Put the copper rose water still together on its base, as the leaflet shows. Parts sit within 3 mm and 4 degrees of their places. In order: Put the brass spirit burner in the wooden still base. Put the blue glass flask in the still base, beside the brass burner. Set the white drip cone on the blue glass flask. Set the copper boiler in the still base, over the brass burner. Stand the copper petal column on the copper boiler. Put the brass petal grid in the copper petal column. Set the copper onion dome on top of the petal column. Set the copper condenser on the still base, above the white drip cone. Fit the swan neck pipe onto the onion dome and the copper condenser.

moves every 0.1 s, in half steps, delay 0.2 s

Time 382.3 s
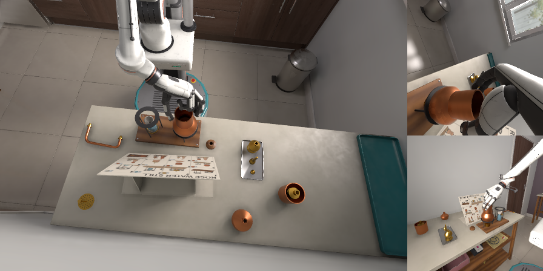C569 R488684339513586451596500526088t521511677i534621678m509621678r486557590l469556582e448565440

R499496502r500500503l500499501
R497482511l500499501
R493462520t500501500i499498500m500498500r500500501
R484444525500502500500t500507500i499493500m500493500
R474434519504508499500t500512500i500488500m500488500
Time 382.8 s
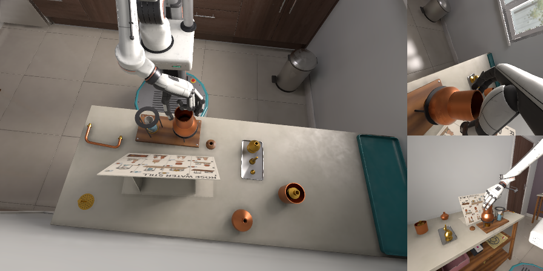C569 R488681340513586451596500526088t521511677i534621678m509621678r486557594l469555584e448565445

R455440493507518496500t500511500i500488500m500488500
R436456463511528493500t500510500i500488500m500488500
R424472442514532490500t500509500i500487500m500488500
R425482435514534490500t500510500i500487500m500488500
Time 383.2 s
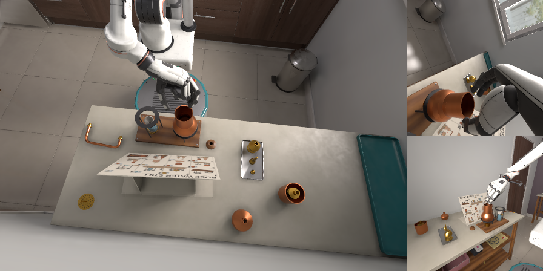C569 R478668340510588453599496514059t521525677i534605678m509605678r486557594l469555584e448564452

R424486433512534493500t500510500i500487500m500488500
R424488433512536493500t500511500i500494500m500495500
R422490432512536491500t500511500i500496500m500495500
R422490432510534489500t500503499i500496499m500497499r500500499
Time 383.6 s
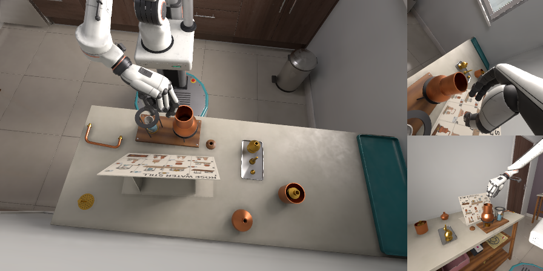C569 R464665328506591460599489491034t521536677i534590678m509592678r486557594l469555584e446565441

R422490432508534490500t500501500i500499500m500499500r499500500
R421490430508536490500t500502500i500499500m500499500r499500500
R422490432508534490500t501509498i499497499m500497499r500500498l501500498
R419492430508534490500t500502500i500501500m500499500r501500500l501500500
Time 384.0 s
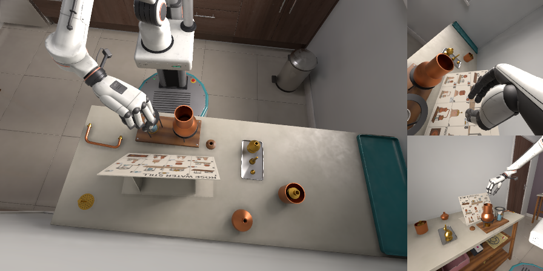C569 R445663311505594468591482462024t521543677i534588678m509589678r485557593l469555584e440567430

R419492430507536488500i500502500
R420492432505536488500
R420494434503534487500
R418498433503534487500
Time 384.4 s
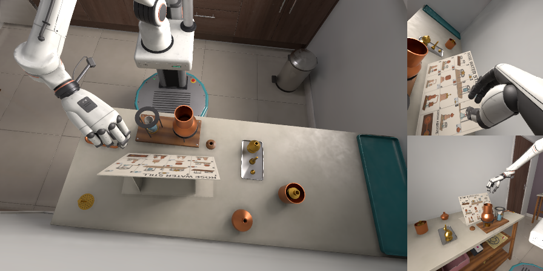C569 R430661298507596472578478441021t521545677i533588678m509588678r486557593l470555584e433572419

R415504431505536488500
R418512433505534488500
R420530434506532492500
R426546439510530497500
